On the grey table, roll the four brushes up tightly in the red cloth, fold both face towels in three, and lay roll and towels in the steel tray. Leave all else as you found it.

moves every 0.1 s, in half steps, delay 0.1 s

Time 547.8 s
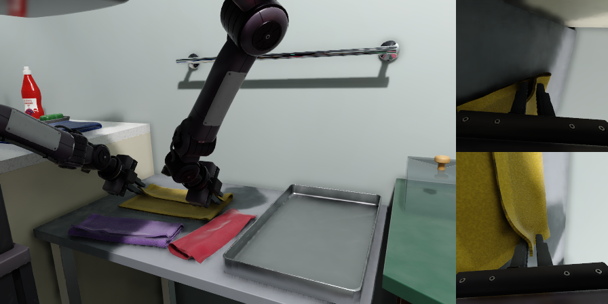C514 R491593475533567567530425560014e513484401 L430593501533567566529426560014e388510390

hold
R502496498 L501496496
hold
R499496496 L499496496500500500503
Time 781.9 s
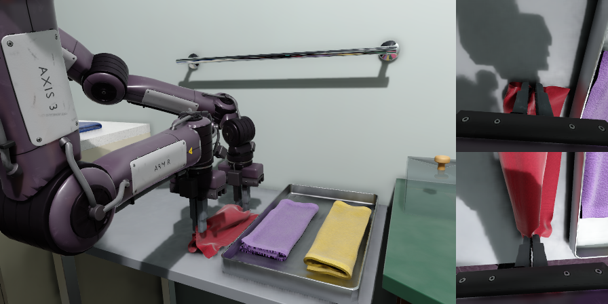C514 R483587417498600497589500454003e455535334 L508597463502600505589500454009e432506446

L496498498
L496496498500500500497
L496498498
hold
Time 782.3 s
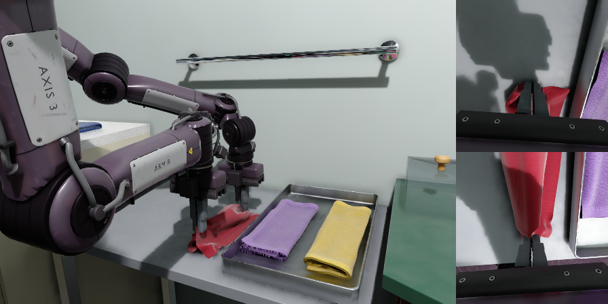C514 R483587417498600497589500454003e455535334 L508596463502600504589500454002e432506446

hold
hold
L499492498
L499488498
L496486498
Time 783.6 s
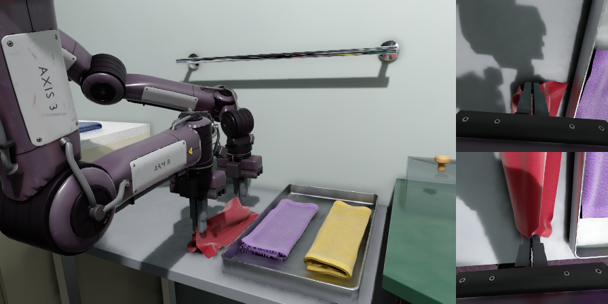C514 R483587417498600497589500454003e455535334 L507591463502600505589500454002e430506448

R499496498 L494486499
R497494500 L494486499
R497492500 L494486499
R496492498 L494486499
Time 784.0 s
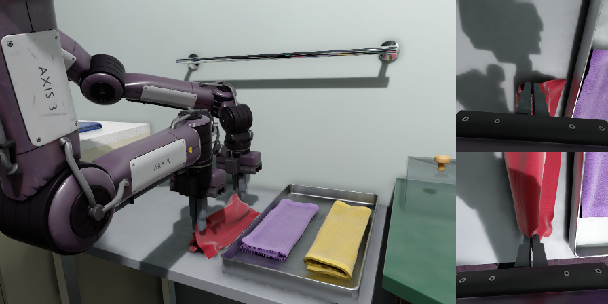C514 R483586417498600497589500454003e455535334 L507588463502600504589500454002e430506448

R496492498 L494486499
R497490500 L494484499
R497490500 L494484499
R497490500 L492484499
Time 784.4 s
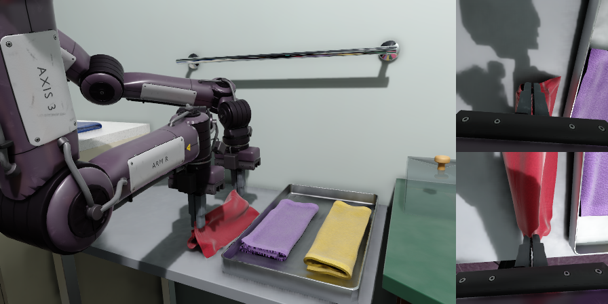C514 R482584417498600497589500454003e455535334 L506585463502600504589500454002e429507449

R497490500 L492486499
hold
L498496497
hold
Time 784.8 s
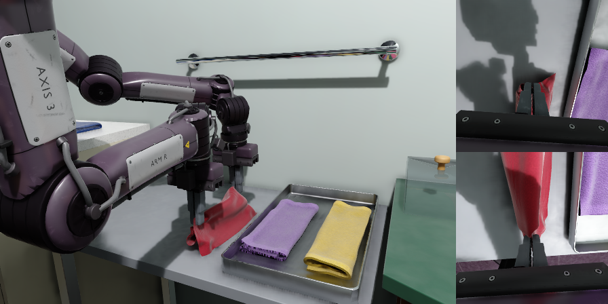C514 R482583417498600497589500454003e454535334 L505584463502600504589500454002e428507450

R499498498
L499496498
R499488498e501490504 L499486498e502492496
R499472498e501474504 L499472498e502476496
R498458497e501462504 L498458497e504460499
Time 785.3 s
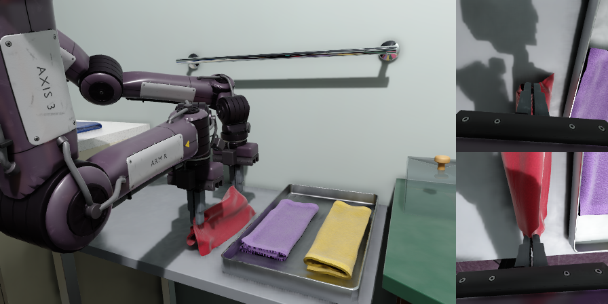C514 R482582417498600497589500454003e454534335 L505582463502600504589500454002e428506450

R498452497e499458506 L498450497e504454502
R499452498e499458506 L499450498e506454501
R499460498e502458503 L499458498e504456499
R499474498e506464501 L498474497e503462498
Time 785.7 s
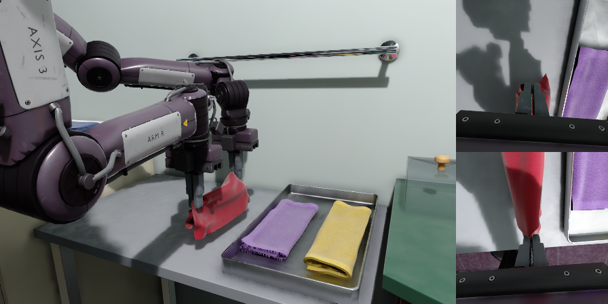C514 R482572417498600497589500454003e453525335 L505573463502600505589500454002e428498450

hold
hold
R500500497
hold
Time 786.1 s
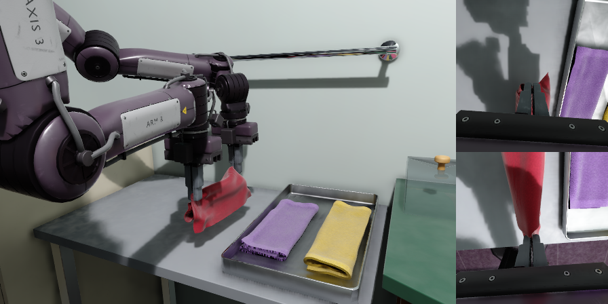C514 R482569417498600497589500454003e454521334 L505570463502600504589500454002e428494449

hold
hold
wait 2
R499496498 L499496498
R499488498e502490506 L499488498e504486499
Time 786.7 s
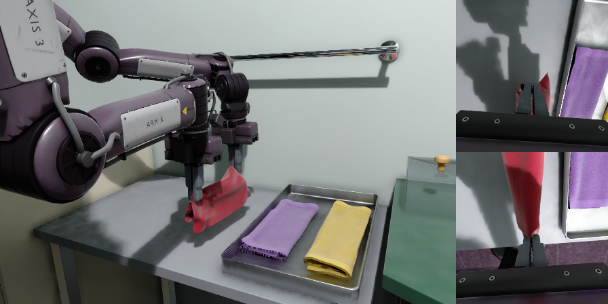C514 R482569417498600497589500454003e454521334 L505570463502600504589500454002e428494450

R499478498e502478506 L499478498e504476499
R499478498e504476505 L498476497e503474500
R499488498e502486503 L496486495
hold
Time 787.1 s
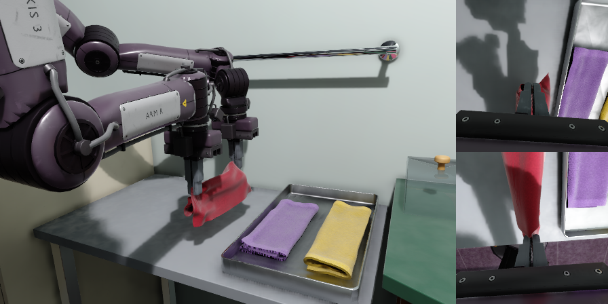C514 R482565417498600497589500454003e454518334 L505566463502600504589500454002e428490450

L499498498
hold
hold
hold
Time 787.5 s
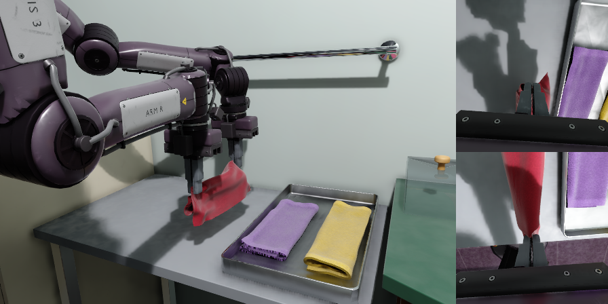C514 R482565417498600497589500454003e454517334 L505566463502600504589500454002e428490450

B501499500
B504491497
B511478491
B517464486
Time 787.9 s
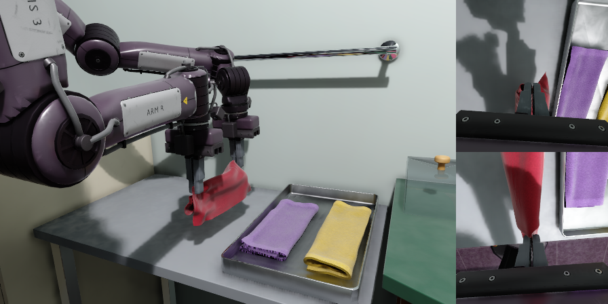C514 R484565416499600496588499453003e455517334 L507566462503600504589499454002e429490449

B522455482
B524451480
B523452481
B519460485
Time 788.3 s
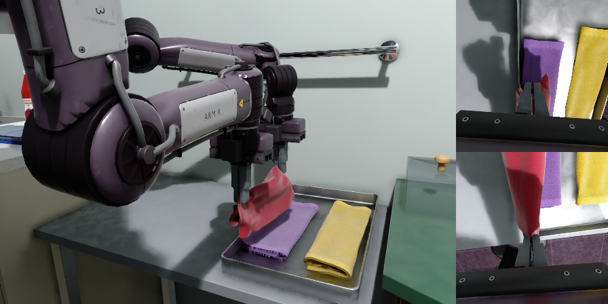C514 R509565401498600497586500448003e472517322 L535566445502600504586500449002e453489438

B513472489
B506487494
hold
hold
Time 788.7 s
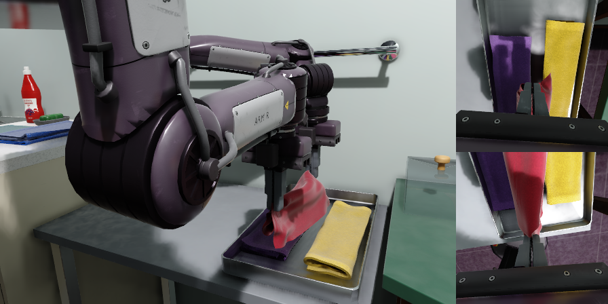C514 R520565393498600497584501446003e484517313 L547566437502600505584501446002e468490431

hold
hold
hold
hold
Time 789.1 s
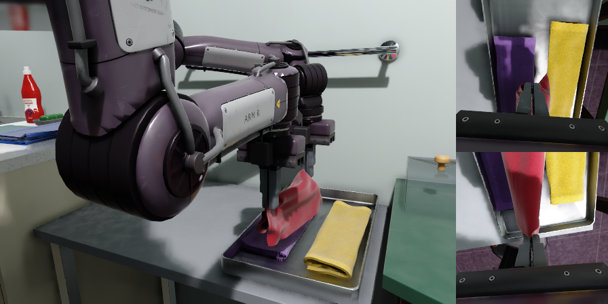C514 R519565394498600497584500446003e484517314 L545566438503600504585500447002e468490431

hold
hold
hold
hold
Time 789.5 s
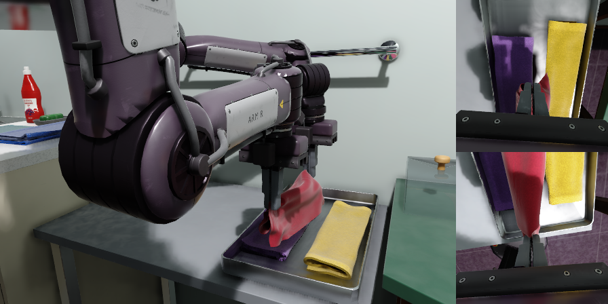C514 R519565394498600497584500446003e484517314 L546566438503600504584500446002e468490431

hold
hold
hold
hold
hold
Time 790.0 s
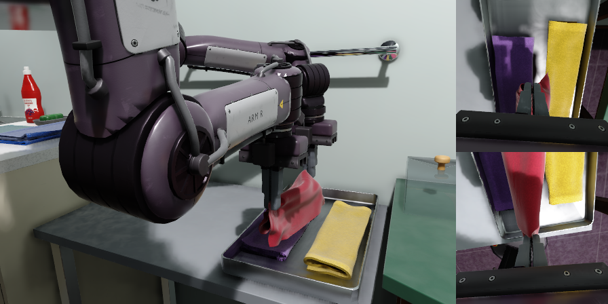C514 R519565394498600497584500446003e484517314 L546566438503600504584500446002e468490431

R499502499 L497502497
R499514499e501514504 L499512499e504512499
R499526499e501530504 L499526499e504526499
R500530497e501534504 L497530497e504530499
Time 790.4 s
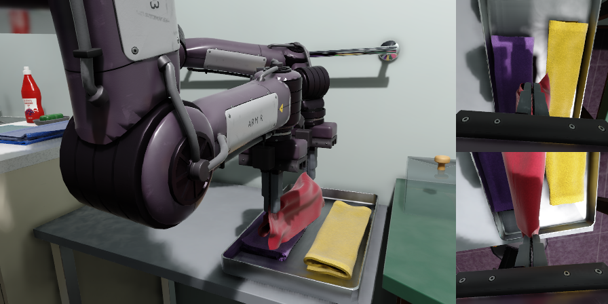C514 R519567394498600497584500446003e484518314 L546567438503600504584500446002e468491431

R499520499e501524504 L499520499e504520499
hold
hold
hold
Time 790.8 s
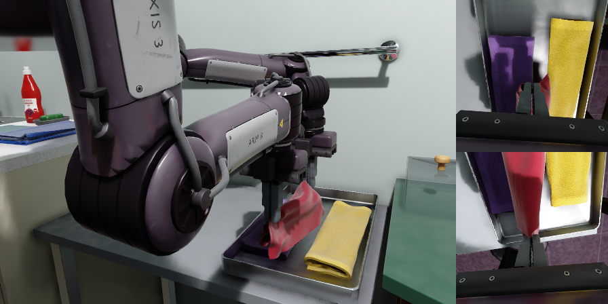C514 R519571394498600497584500446003e484524314 L546572438503600504584500446002e468496431

L497498497
hold
hold
R503500497 L500498497
R513498491500500497500 L509498492499500499500
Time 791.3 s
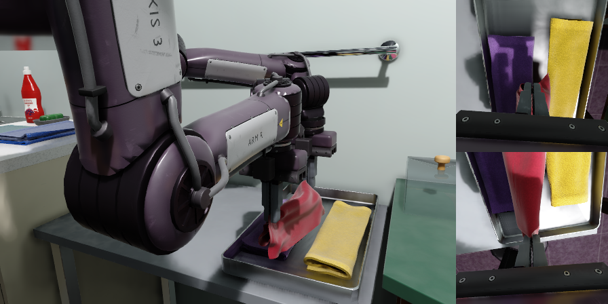C514 R519571394498600497584500446003e484523314 L546572438503600504584500446002e468496431

R526498484 L518498487
R532500482499498496500 L522498485499498496500
R531500480 L522496485
R528498483499498496500 L520496487497498497500
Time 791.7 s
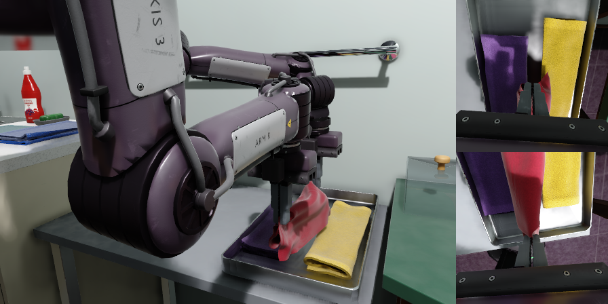C514 R524571391500600496585498447003e485524313 L550572436504600503585498447002e470495429

R526498484499498496500 L520498487497498497500
R525500486499500496500 L518500487499498496500
R523500487499500496500 L516498488499498496500
R520500487499498496500 L515496489496498496500
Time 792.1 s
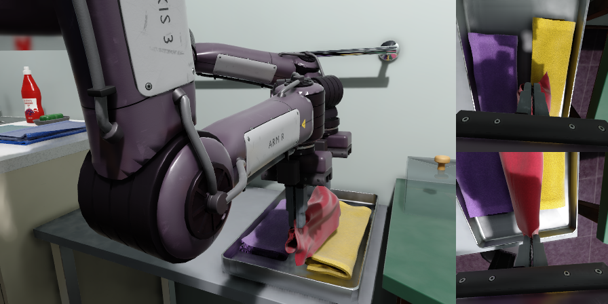C514 R530572388503600495585495448003e487524311 L554572433506600502585496448002e473493427

R520500487499498496500 L513498491496498496500
R519500488499498496500 L512498489499498496500
R516500491499498496500 L512498489499498496500
R513500491499500496500 L509500492497498497500
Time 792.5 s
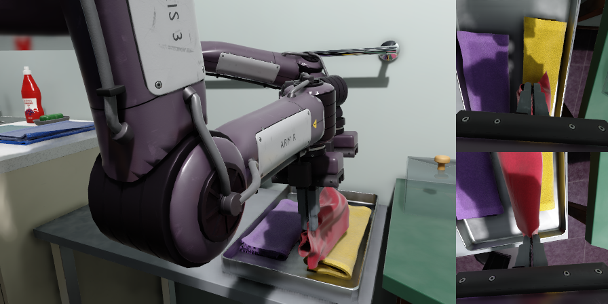C514 R535572385506600494586492449003e490524310 L558572431509600500586492450002e475492426

R513502491499500496500 L507500493497498497500
R512504492 L507502493
R510508493 L506506495
R510514493 L506510495
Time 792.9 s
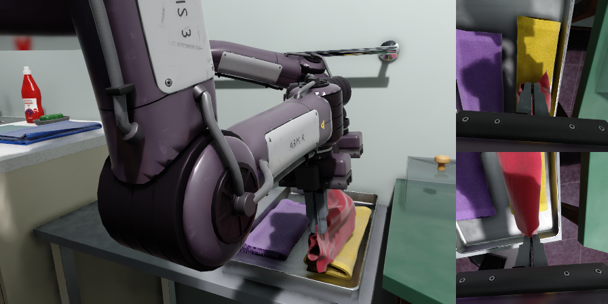C514 R538573384508599494586490449003e492524308 L561573430511599498587490451002e476491425

R510518493 L506512495
R506516495 L502514496
R502514496 L499514496
R497510500 L496510498
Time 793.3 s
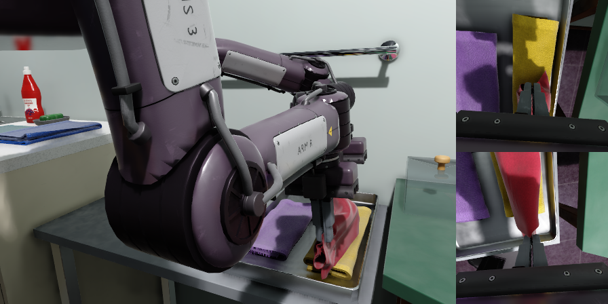C514 R540576383508599494586490449003e493524308 L562576429511599498587490451002e479489423

R493506501 L491506502501500501500
R487506504501500501500 L487504504
R484506506 L484504504
R481502509501500501500 L478504506501500501500
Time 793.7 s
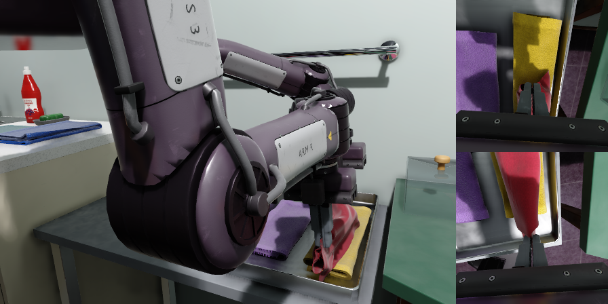C514 R539579383508600494586490449003e493524307 L562579429510599499586491451002e479489422

R477502510 L477504507
R476502509501500501500 L478502509
R478502509 L477504507
R478502509 L478504506500500503500
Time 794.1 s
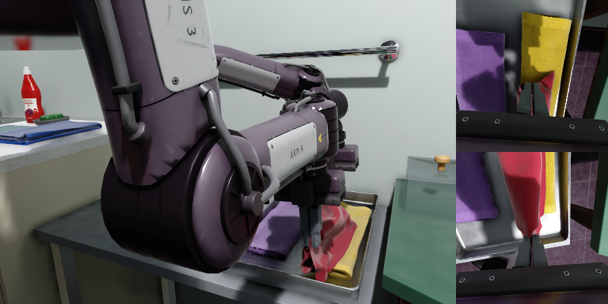C514 R535579385507600495586491449003e492524308 L558580431509600500587492451002e475492425

R480504508501500501500 L481504506
R484504506 L486502505
R487502506 L486504505501500501500
R490502504 L489504502
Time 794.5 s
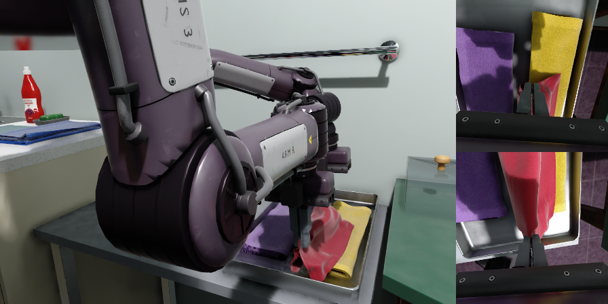C514 R531580387506600495586493449003e492524308 L555581433508600499587493451002e473494426

R491504502501500501500 L490506501
R493504501 L491504502
R493504501 L491504502501500501500
R494506500 L493504501
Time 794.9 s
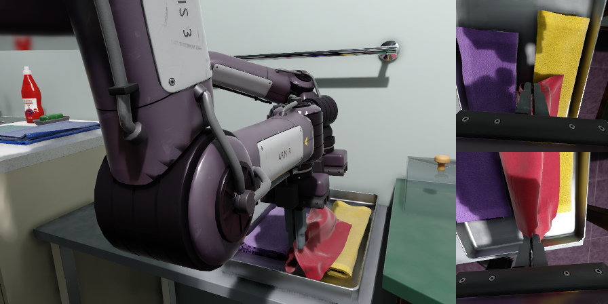C514 R529581388505600496586494449003e491524308 L553583434507600500587494451002e472495427

R497506500501500501500 L494504500
R497504500 L496504498
R496504501 L496504498
L496502498
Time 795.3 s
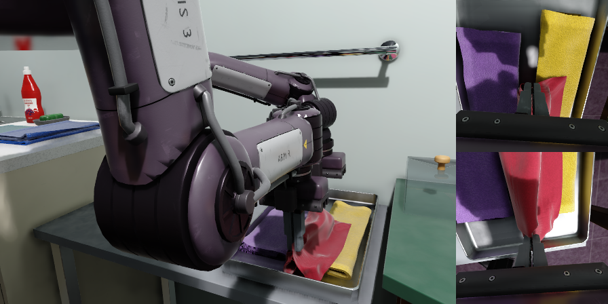C514 R529583388504600496586495449003e491524308 L552585434507600500587495451002e472495426

R499500499
hold
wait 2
R499500499 L496500498
R496502498 L496504498
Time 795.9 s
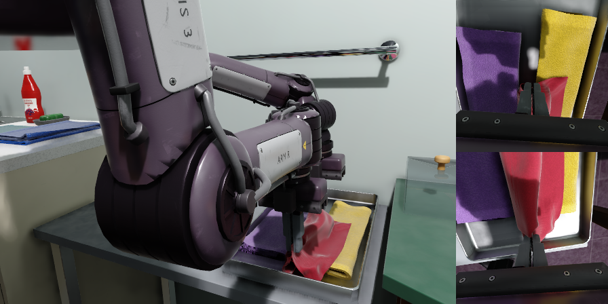C514 R528584389504600496586495449003e491524308 L552585434507600501587494451002e472495426

R496502498 L494506500
R496504498499500499500 L494504500
R497504500 L494506500
R497502500 L496506498
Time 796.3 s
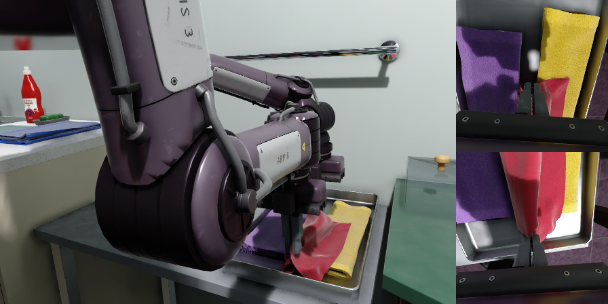C514 R528584389505600496586494449003e492524308 L551587435507600501587495451002e472495426

R497502500 L496504498
R494504500 L496504498500498497500
R494504500499500499500 L494506500
R494504500 L494506500499500499500
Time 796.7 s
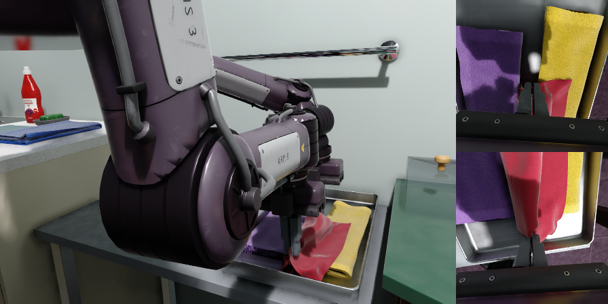C514 R527585389505600496586494449003e492524308 L551588435507600501587494451002e472496426

R496502501499500499500 L497504500
R496502501500500497500 L499504499500500497500
R496504501500500497500 L497504497499500496500
R494504500500500497500 L493506498
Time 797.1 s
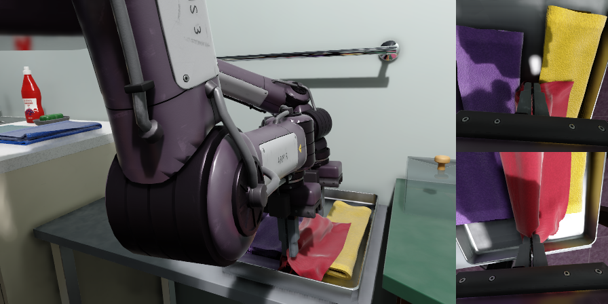C514 R526586389506600495586492450003e493524308 L551590435508600500587493451002e471496426

R494502500497500497500 L496504498
R496502501 L496504498499500499500
L499500499
R499500499
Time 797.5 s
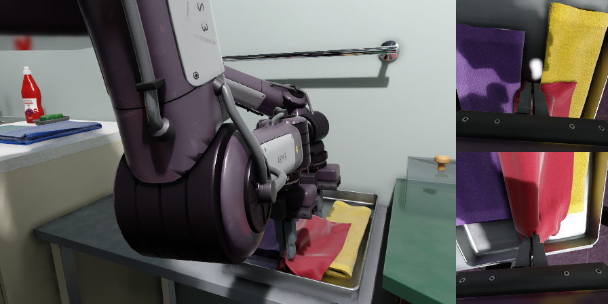C514 R526587390508599493586490450003e495523308 L550592435510600499587491451002e470497426

hold
hold
hold
R499498499
Re503506506 L497496497e500506500
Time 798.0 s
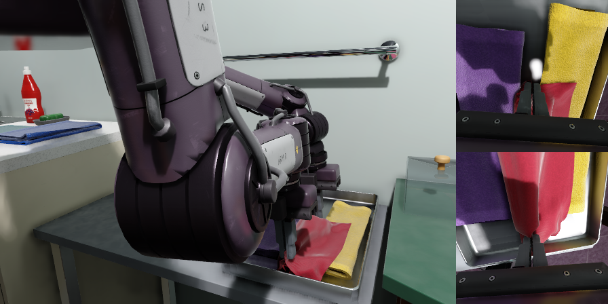C514 R526587390508599493586490450003e495523308 L550592435510599499587491451002e470497426

R499496499e500516506 Le497516506
Re494524505 Le495524507
R497498500e491528505 Le497526508
Re494528505 L497498500e498524507
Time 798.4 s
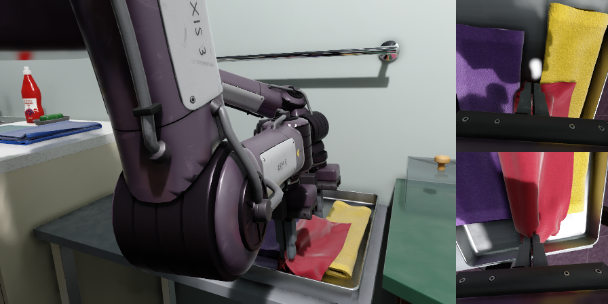C514 R526587390508599493586490450003e494527308 L550592435510599499587490451002e469501427

R499500499e497522506 Le501518504
Re500510506 L499498499
hold
hold
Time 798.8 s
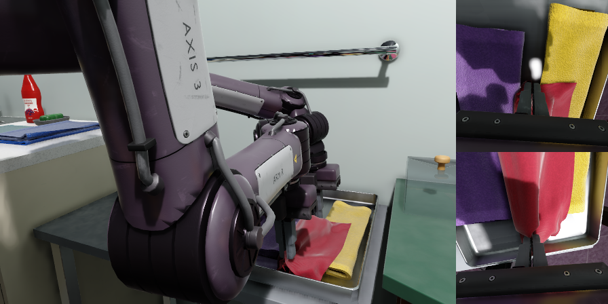C514 R526587390508599493586490450003e492531309 L551592435510599499587490451002e468506429

hold
hold
L496498498500500500512
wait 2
L499498499
hold
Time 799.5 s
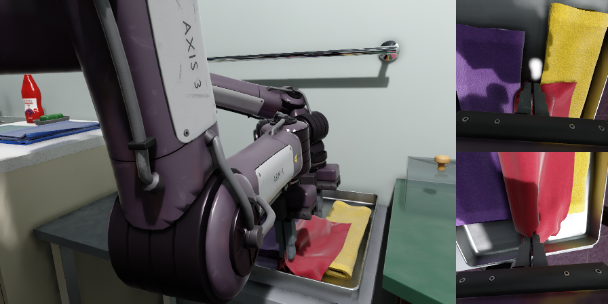C514 R526587390508599493586490450003e492531309 L550592435510599499587491451002e468505429

hold
hold
hold
hold
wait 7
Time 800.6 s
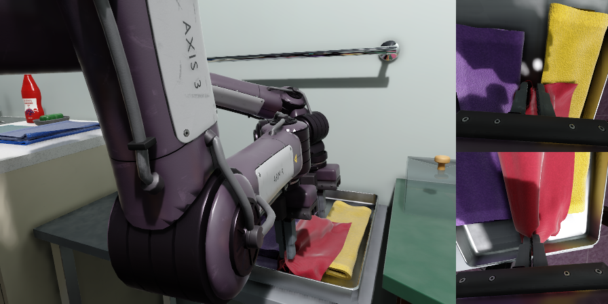C514 R526587390508599493586490450003e492531309 L551592435510599499587491451014e468505429

hold
hold
hold
hold
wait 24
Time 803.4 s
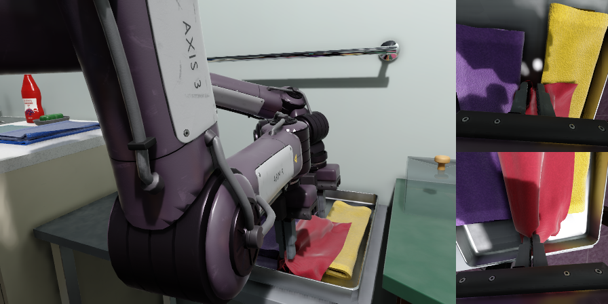C514 R526587390508599493586490450003e492531309 L551592435510599499587491451014e468505429

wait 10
L497496500
L500494503
L501490504
L501486504
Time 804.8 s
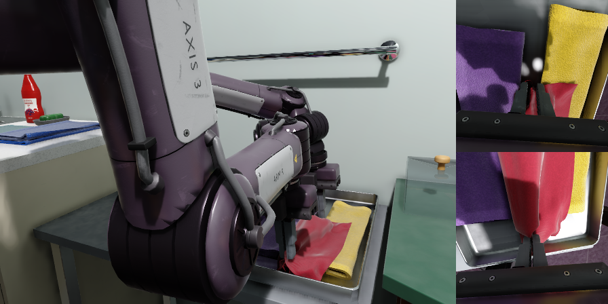C514 R526587390508599493586490450003e492531309 L550592435510599499587491451014e468505429

L501484504501500499516
L501482504
L500480500501500501500
L504478496504500502500
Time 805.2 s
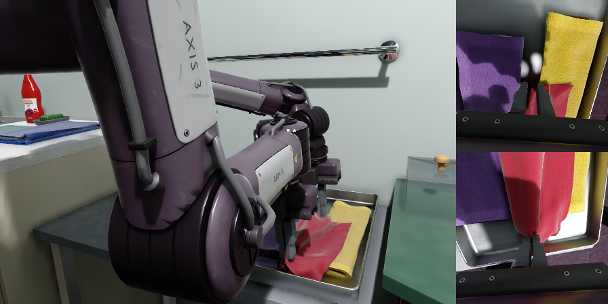C514 R526587390508599493586490450003e492531309 L551589437510599499587490451014e468504430

L507478493504500502500
L507478493504500502500
L509478492
L509484489504500502500
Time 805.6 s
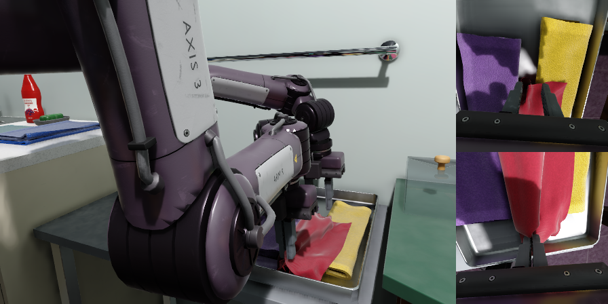C514 R526587390508599493586490450003e492531309 L553585436509600502587493451030e470503429

L509488492
L509492492503500503500
L509496492503500503500
L510500488503500503500
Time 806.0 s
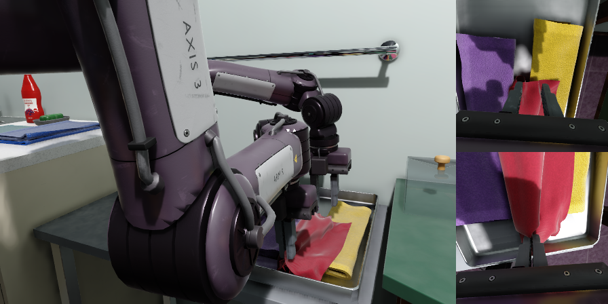C514 R526587390508599493586490450003e492531309 L555582435508600504587495451030e473501427

L512502489
L510504488500500503500
L510504488501500504500
L513506485
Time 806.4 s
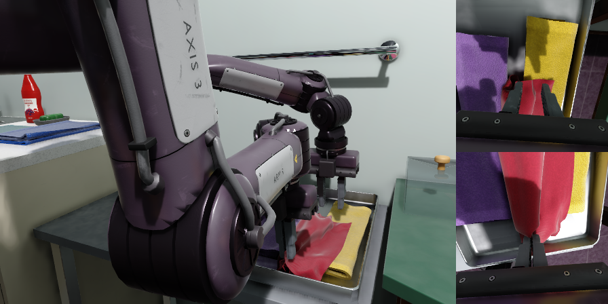C514 R526587390508599493586490450003e492531309 L558583433506600505587497451030e478497424

L512510484501500501500
L505508487501500501500
hold
hold
